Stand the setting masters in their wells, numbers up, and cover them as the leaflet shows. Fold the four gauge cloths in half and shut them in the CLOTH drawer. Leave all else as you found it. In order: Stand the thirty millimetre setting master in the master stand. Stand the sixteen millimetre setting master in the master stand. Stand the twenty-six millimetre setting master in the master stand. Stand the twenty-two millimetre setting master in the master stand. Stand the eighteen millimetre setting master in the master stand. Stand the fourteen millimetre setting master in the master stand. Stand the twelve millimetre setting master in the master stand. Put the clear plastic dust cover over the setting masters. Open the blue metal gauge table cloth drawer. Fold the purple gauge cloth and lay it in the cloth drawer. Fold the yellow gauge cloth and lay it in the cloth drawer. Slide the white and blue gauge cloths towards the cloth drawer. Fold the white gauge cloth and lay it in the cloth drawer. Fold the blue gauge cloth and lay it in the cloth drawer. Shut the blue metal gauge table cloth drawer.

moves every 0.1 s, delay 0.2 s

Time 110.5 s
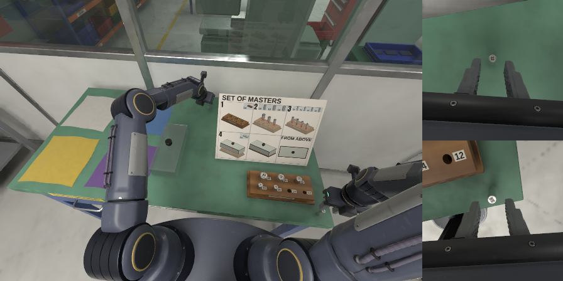C554 R605666293500600500596500474034e582537267 L496664433523582553592500461032e449586337 E505554

hold
hold
R499503500
R499507500
R498510499
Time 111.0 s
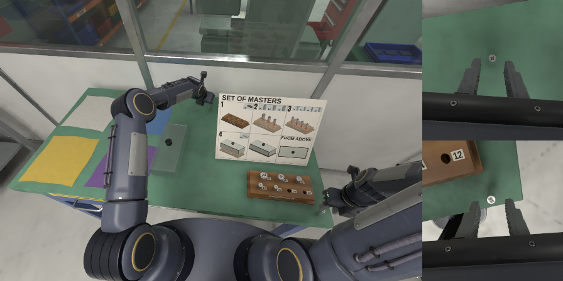C554 R605667293500600500596500474034e582537268 L496664433523582553592500461032e449586338 E505554

R498513499
R498514499
R499513499499500500500
R499511499
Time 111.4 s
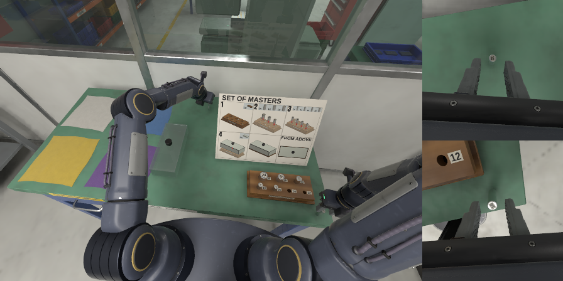C554 R605673293500600500596500474034e585540274 L496664433523582553592500461032e449586337 E505554

R499507500
hold
hold
hold
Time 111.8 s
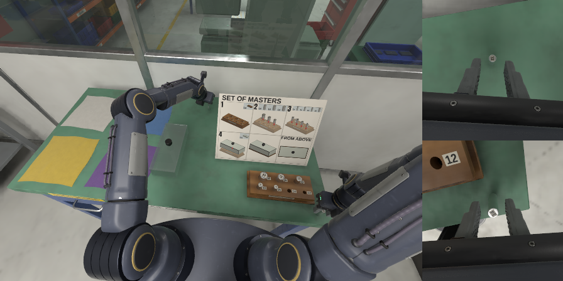C554 R605676293500600499596500474034e587542278 L496664433523582553592500461032e449586337 E505554

R499499499500500500466
hold
hold
R500500499
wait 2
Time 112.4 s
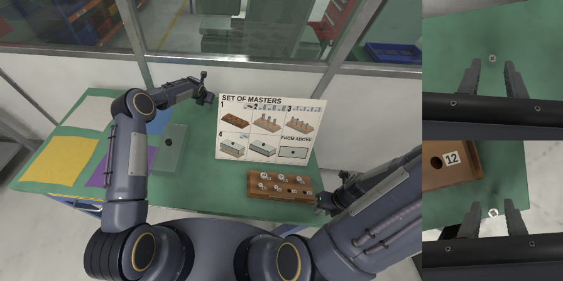C554 R604675293500600499596500474017e587542278 L496664433523582553592500461032e449586337 E505554

hold
hold
R499490499501500500500
R499480499
R499469499
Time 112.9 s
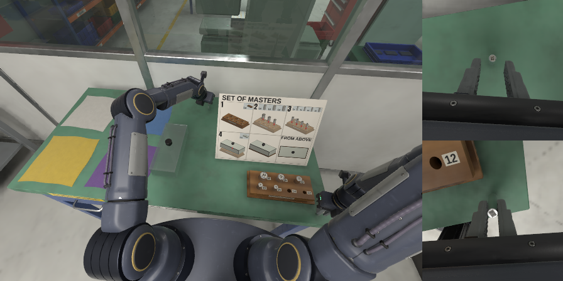C555 R604674293500600500596500474013e586541277 L496664433523582553592500461032e449586337 E505554

R498465500
R494467504
R489474508500500500500
R482484515500499500500
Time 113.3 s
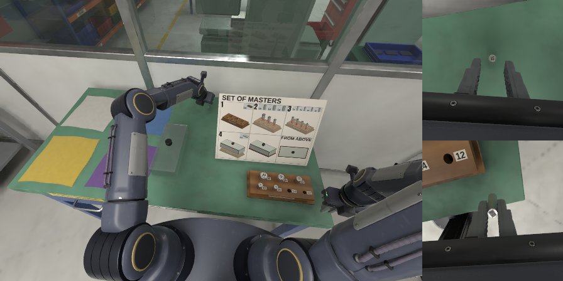C554 R603661294500600500596500474013e580535261 L496664433523582553592500461032e449586338 E505554

R475493520
R471497523500498500500e488498517
R469498524e486498521
R469498524500499500500
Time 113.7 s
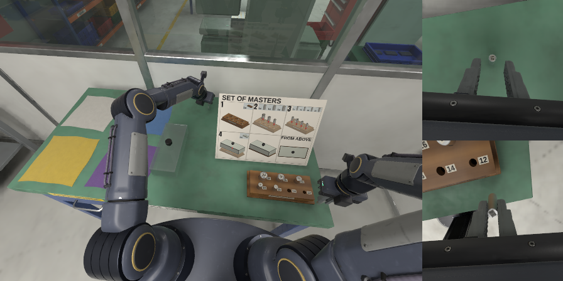C554 R595657301500600500597500475013e578534260 L496664433523582553592500461032e449586338 E505554

R471501522500499500500
R478509517
R486516510
R492517505
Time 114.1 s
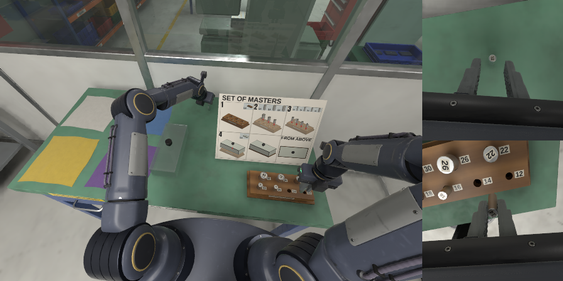C554 R582658312501600499597499477013e571534270 L496664433523582553592500461032e449586337 E505554

R495514502
R497508500
hold
hold
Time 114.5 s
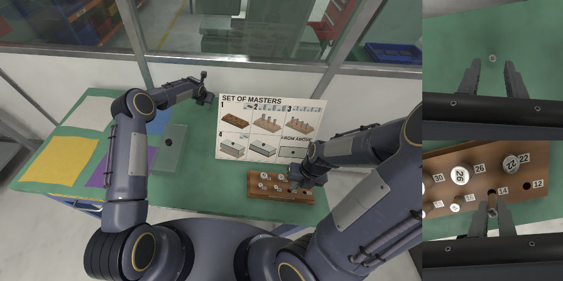C554 R580664313500600500597500477013e569536279 L496664433523582553592500461032e449586337 E505554

hold
R500500499
R501502499
R501503498
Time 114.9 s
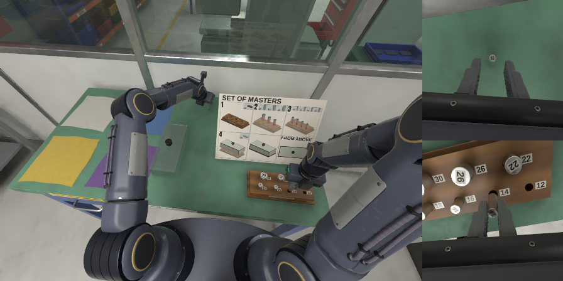C554 R580665314500600500597500477013e569536279 L496664433523582553592500461032e449586337 E505554

R500504498
R499504499499499500500
R499505499
R500505499500500500500
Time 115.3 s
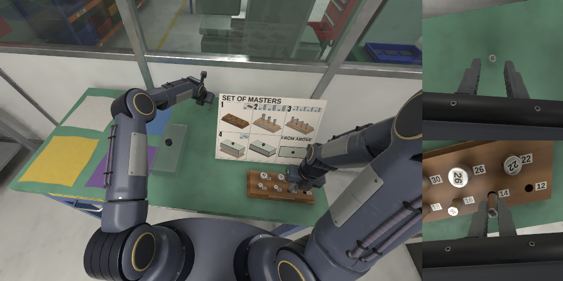C554 R580667313500600499597500478013e570537281 L496664433523582553592500461032e449586337 E505554

R500505499
R500505499
R499505499
R500504499
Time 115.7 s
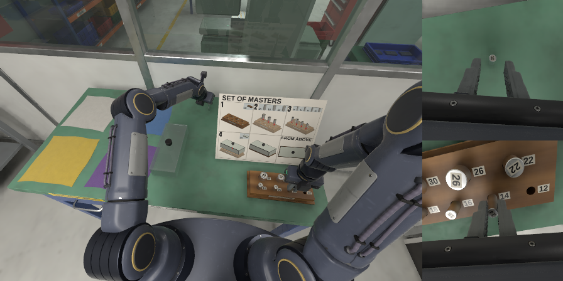C554 R580670313500600499597500477013e570539284 L496664433523582553592500461032e449586337 E505554

R500504499
R499505499
R499505499
R500503499
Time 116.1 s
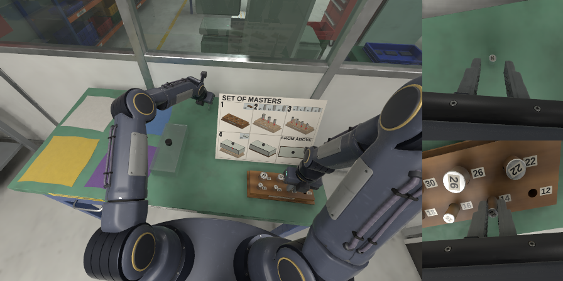C554 R580672313500600499597500477013e570540287 L496664433523582553592500461032e449586337 E505554

R500502499
R500502499
hold
R500499499
hold
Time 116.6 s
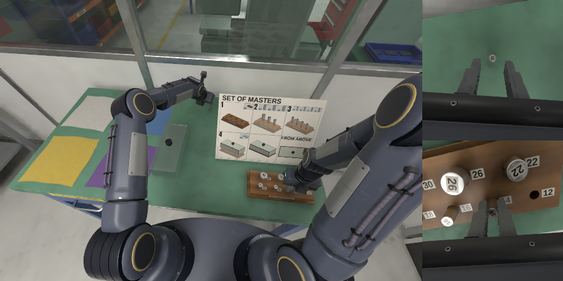C554 R580673313500600499597500477013e571541288 L496664433523582553592500461032e449586337 E505554

hold
hold
hold
hold
R499500499500500500518
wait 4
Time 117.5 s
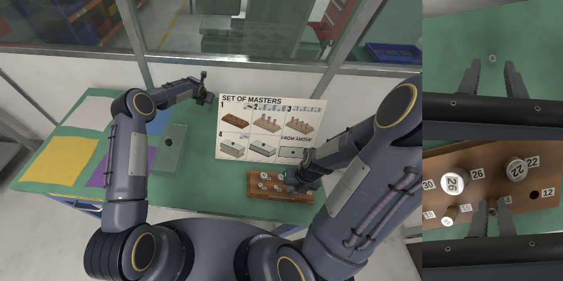C554 R580673313500600499597500477013e570541288 L496664433523582553592500461032e449586337 E505554

R500499499
hold
hold
R500498500
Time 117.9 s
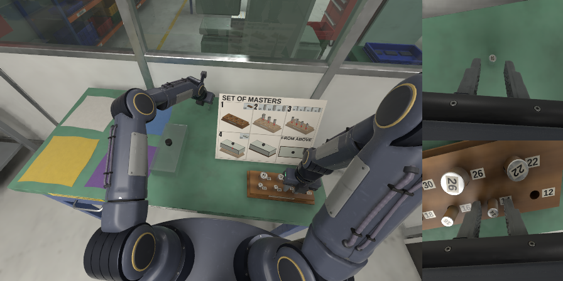C554 R580673313500600499597500477031e571541288 L496664433523582553592500461032e449586337 E505554

R500489499 L500500500
R500478499 L500502500
R501467499501500500500 L501503501
R504462499 L501504502
R513467496 L502505502
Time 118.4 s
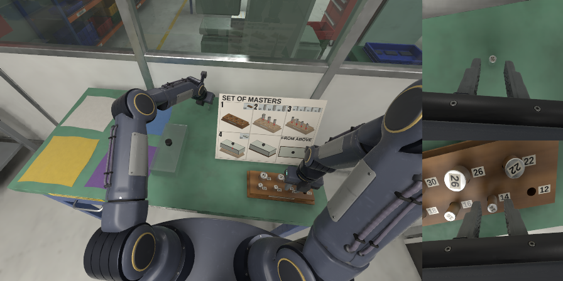C554 R580664313500600500597500477031e570536278 L497665433523582553592500461032e449587338 E505554

R523476494500499500500 L501505502
R534485492500498500500 L502505502
R541492491500497500500 L501504503
R545495490500497500500 L501504503
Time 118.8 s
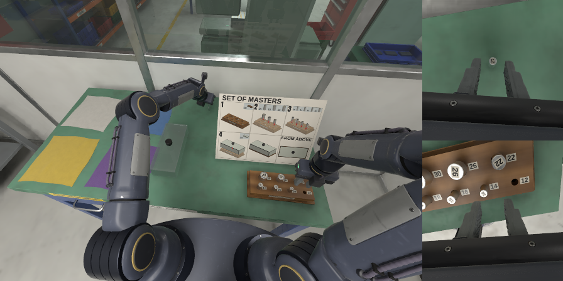C554 R589653312500600500598500479031e575534264 L497668435523582553592500461032e450590339 E505554

R544496490500497500500 L501505502
R544496490500497499500 L501505502
R545496490500497499500 L501505502
R543496490500498499500 L501505502
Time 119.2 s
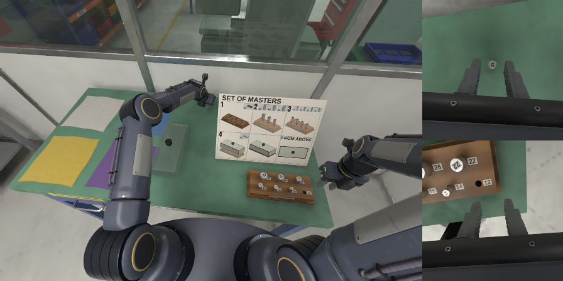C554 R607652308499600500599501483031e580535263 L498670436523582553592500461032e452593340 E505554

R544495490500498500500 L501505502
R544495490500497500500 L501505501
R544496490500497499500 L500505501
R540496490500497499500 L500505500
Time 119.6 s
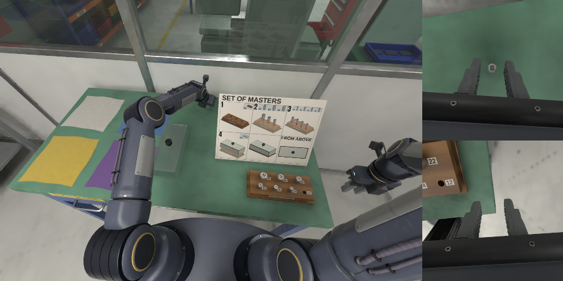C554 R626650304499600500599501486031e584537268 L498672438523582553592500461032e453596340 E505554

R535496491 L499504500
R528497494500499500500 L499503500
R519498495500499500500 L499503499
R509498497500499499500
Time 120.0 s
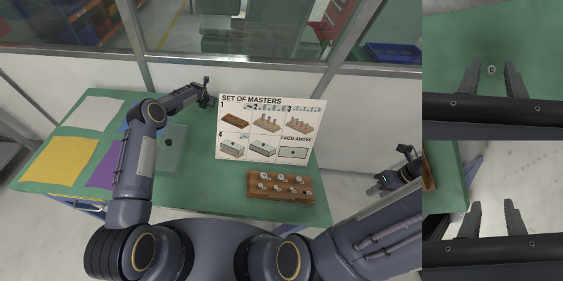C554 R644649300499600500600501490031e589541273 L499675438523582553592500461032e453598341 E505554

hold
hold
hold
hold
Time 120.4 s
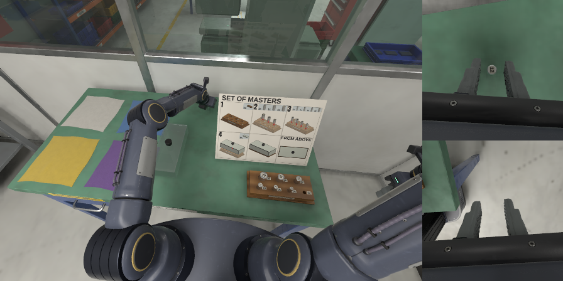C554 R647648300500600500600500491031e590542274 L499675438523582553592500461032e453599341 E505554

hold
L499499499
hold
hold
L499499499500501500468
hold
L498499499500500500500
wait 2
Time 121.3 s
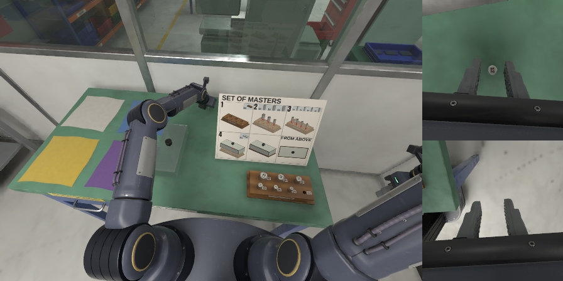C554 R646648300500600500600500491031e590542274 L499675438523582553592500461026e453599341 E505554

hold
hold
hold
hold
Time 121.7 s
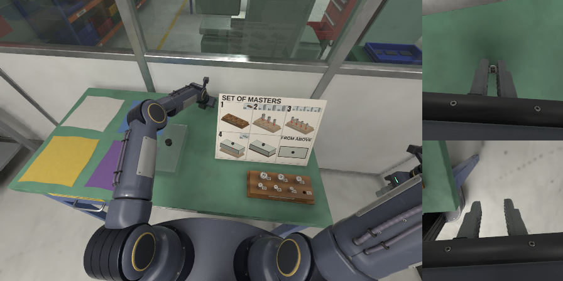C554 R646648300500600500600500491031e590542274 L498675438523582553592500461010e453599341 E505554

hold
L498488496
L497475493
L495463489
L492461484
L487466476
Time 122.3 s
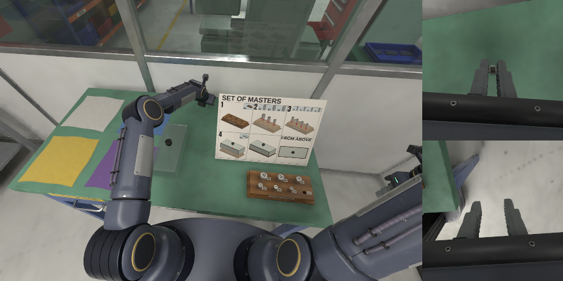C554 R646648300500600500600500491031e590542274 L497664435523582553592500461010e451590339 E505554

L482476467
L479484461
L477488458
R499499499 L475490455
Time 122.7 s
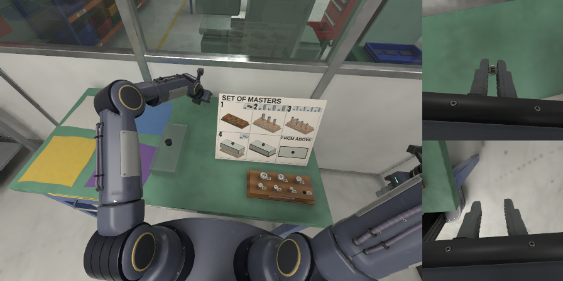C554 R647648300500600500600500491031e590542274 L490654420523582553592500461010e442572330 E505554

L476491454e481469472
L479491454e485471472
L482492454e490473471
L487494453500501501500e494475471
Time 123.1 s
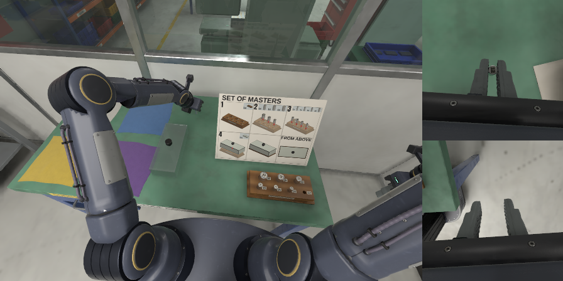C554 R647648300500600500600500491031e590542274 L480651401523582553592500461010e435557318 E505554

L491496451500503501500e496477471
L496496451500503500500
L499497449499503500500
L501497449499503500500
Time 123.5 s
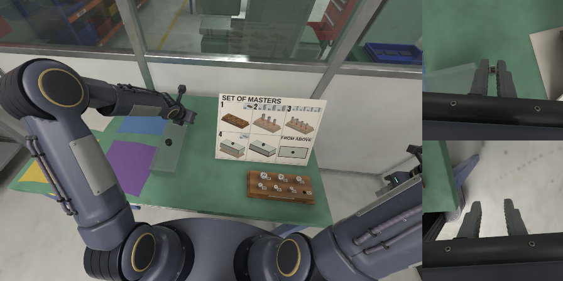C554 R647648300500600500600500491031e590542274 L477649383524582553591501458010e434546304 E505554

L501498449500503500500
L501498448500504500500
L502498449500504500500
L504499451500503500500
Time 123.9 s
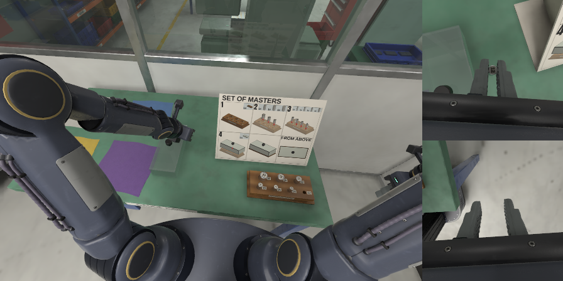C554 R646649300500600500600500491031e590542274 L478648358527582551588500453010e440537290 E505554

L509498456500503500500
L517499462499504500500
L525500468499505500500
L535501476500507501500
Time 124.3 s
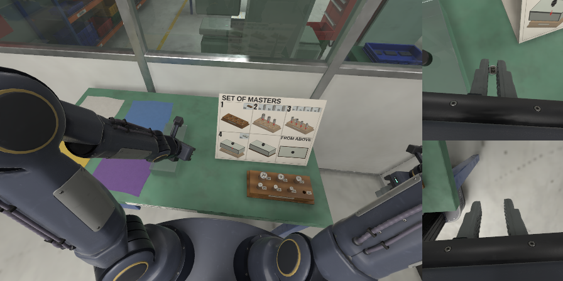C554 R646649300500600500600500491031e590542274 L482647342529582550586500449010e449532277 E505554

L543501482500508500500
L548500485500508500500
L549500487500508500500
L549501487500508499500
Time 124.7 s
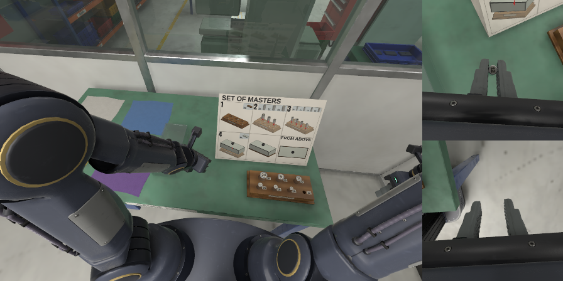C554 R646649300500600500600500491031e590542274 L503648333534582546579501439010e462531273 E505554

L550501487500508499500
L549500487500508499500
L549500487500508499500
L549500486500508500500
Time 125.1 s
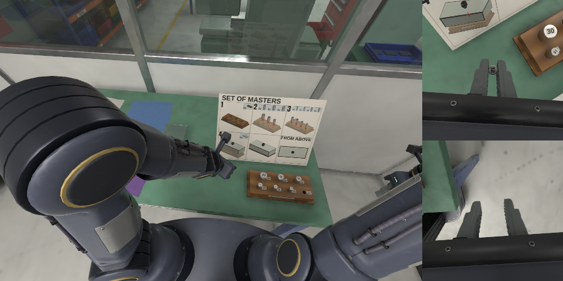C554 R646649300500600500600500491031e590542274 L522648329539582542573500432010e474533272 E505554

L548500486500508500500
L549500487500508499500
L549500487500508499500
L547500488500508500500
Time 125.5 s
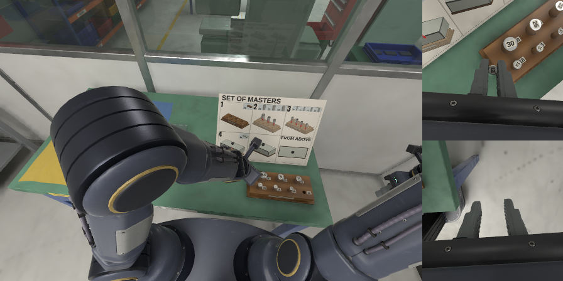C554 R646649300500600500600500491031e590542274 L544649324544582537564500424010e483537273 E505554

L548500487500508500500
L548500487500508499500e518513514
L548500487500508499500e518514516
L547500488500508499500e519516516
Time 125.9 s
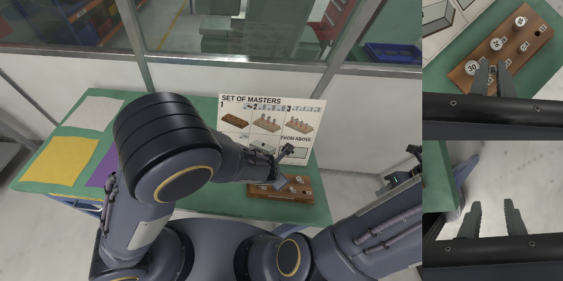C554 R646649300500600500600500491031e590542274 L565649319547582531555500416010e491542278 E505554

L547501487500508499500e521518515
L543506489500507500500e522520513
L537512491500506500500e524523511
L527522495e525523506
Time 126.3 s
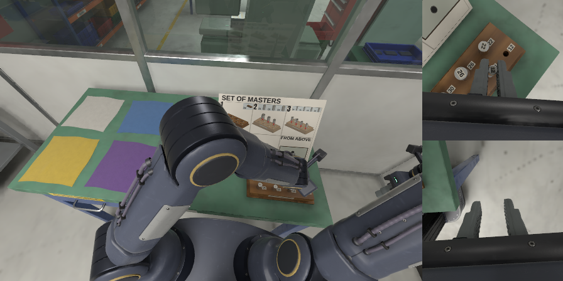C554 R646649300500600500600500491031e590542274 L588652313551582525544500410010e500549284 E505554

L516528499
L509526500
L505520500
L501510500
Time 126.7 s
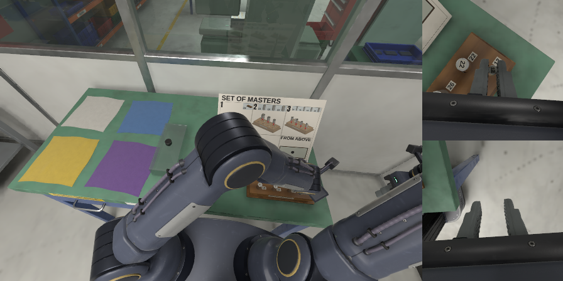C554 R646649300500600500600500491031e589542274 L595663313551582524543500409010e510559285 E505554

L499503499
hold
hold
hold
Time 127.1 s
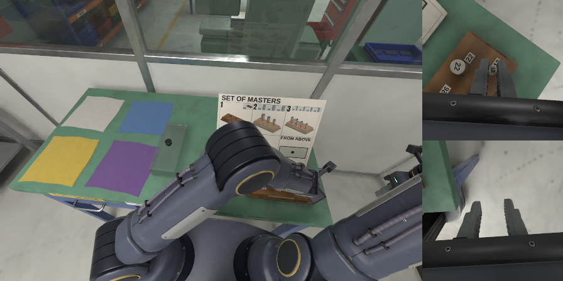C554 R646649300500600500600500491031e589542274 L596665313552582524542500409010e512560285 E505554

L499499500
L500500501500501499500
L500502500
L499504499
L498504499
L498505499
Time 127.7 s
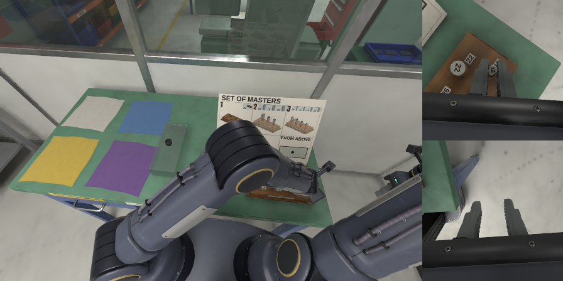C554 R646649300500600500600500491031e589542274 L596666313552582524542499409010e513561285 E505554

L499505499
L499505499
L499504499
L499504499
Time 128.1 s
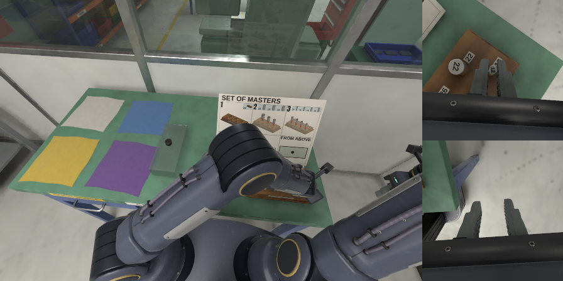C554 R646649300500600500600500491031e589542274 L596668313552582524542500409010e514563285 E505554

L499505499
L499505500
L499505500
L499504499
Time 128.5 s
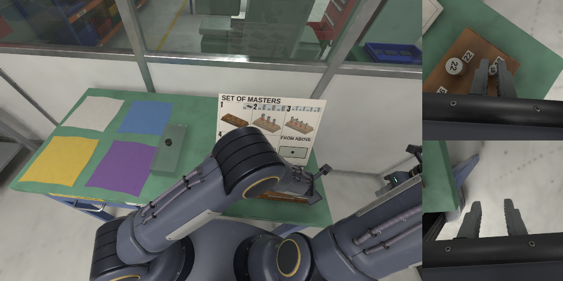C554 R646649300500600500600500491031e589542274 L596671313552582524542499409010e515564284 E505554

L499503499
L499501499
L499502499
L499503499
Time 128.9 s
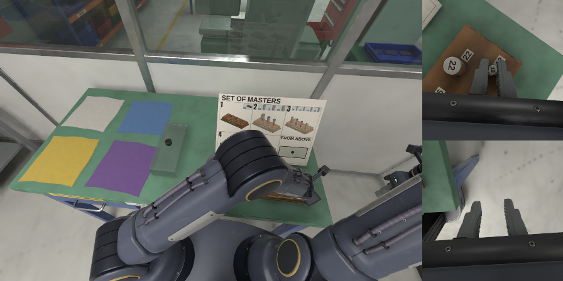C554 R646649300500600500600500491031e590542274 L596672314553582524542499409010e516565284 E505554

L499499499
hold
hold
hold
hold
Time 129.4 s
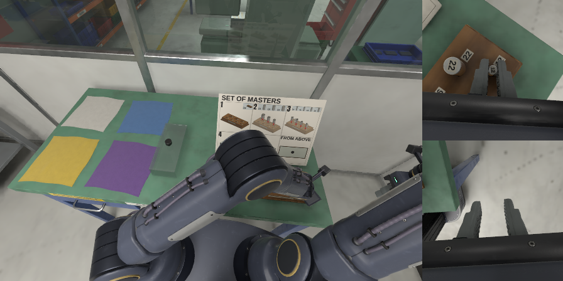C554 R646649300500600500600500491031e589542274 L596672313552582524542500409010e516565284 E505554

hold
L499499499500500500518
hold
hold
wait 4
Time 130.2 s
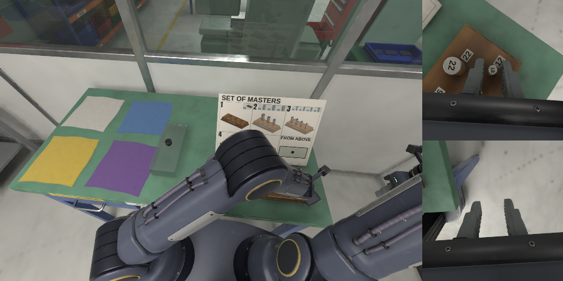C554 R646649300500600500600500491031e589542274 L596672313552582524542499409028e516565284 E505554

hold
L496488498
L494476497500499501500
L490464497500499503500
L485460497499499504500
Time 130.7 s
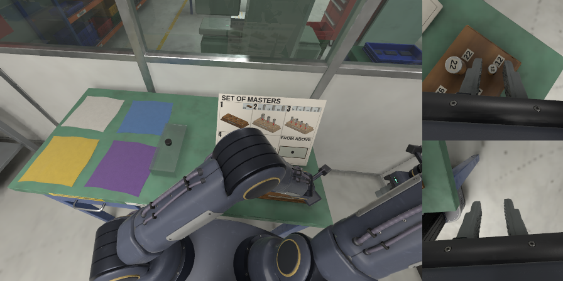C554 R646649300500600500600500491031e589542274 L594666313551583524542500409028e513561284 E505554

L477466500497496503500
L469476503496493503500
L459485507496489504500
L456492509495488504500
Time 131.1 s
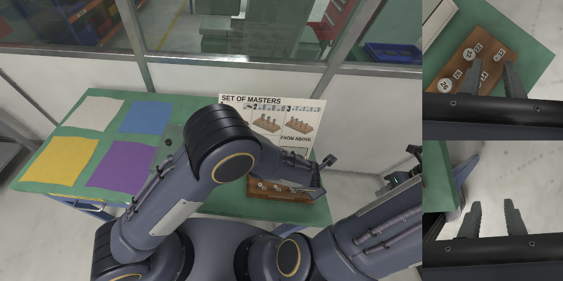C554 R646649300500600500600500491031e590542274 L586653313546585524547499412028e501551286 E505554

L470497506497492503500
L489500502499497501500
hold
hold
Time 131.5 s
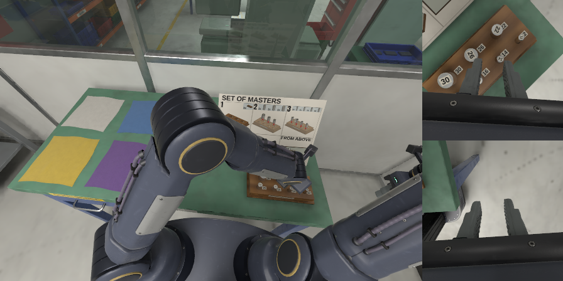C554 R646649300500600500600500491031e590542274 L574651316540588525557497418028e495546286 E505554

L478498504498494502528
L457496509496489503500
L447495511494486503500
L448497510494486504500
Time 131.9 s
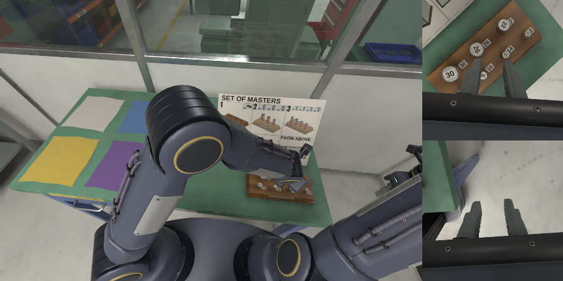C554 R646649300500600500600500491031e590542274 L562651318535590525566495425028e490544286 E505554

L449497510495486504500
L448497511495486504500
L448496511494486504500
L448497511494486504500
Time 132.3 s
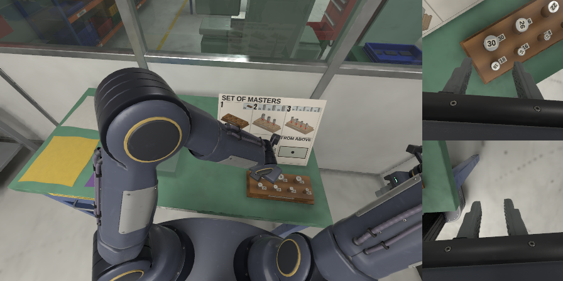C554 R646649300500600500600500491031e590542274 L540650323525594524581494441056e478538286 E505554

L450497510495487504500
L449496510495487504500
L449496509495487504500
L449497509495486504500
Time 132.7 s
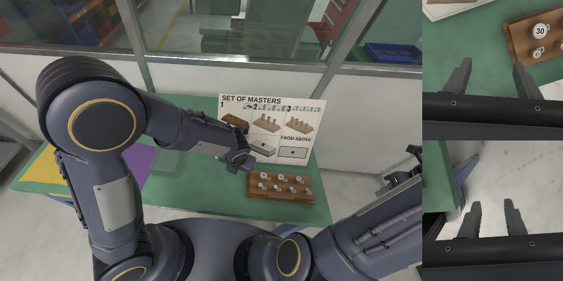C554 R646649300500600500600500491031e590542274 L521648327516597520590494457056e465536287 E505554

L450497510494486504500
L449496510494486504500
L450496511495487504500
L453497513495486504500
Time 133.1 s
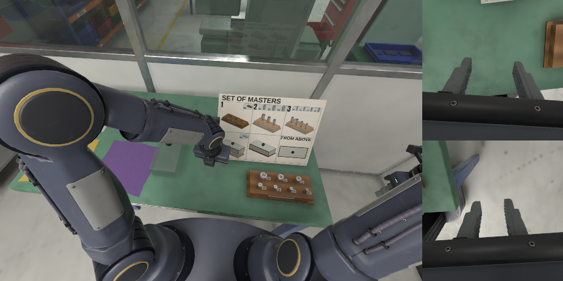C554 R646649300500600500600500491031e590542274 L499647332507599514597496477056e453534286 E505554

L457499517496485503500
L459500521496483502500
L463501524497483500500
L465501528497482500500
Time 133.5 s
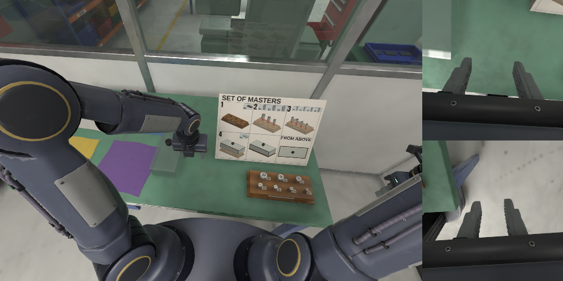C554 R646649300500600500600500491031e590542274 L480647339501600508600499499056e447535287 E505554

L467502529497482500500
L468503529498482500500
L468502529498482499500
L469503529498483499500
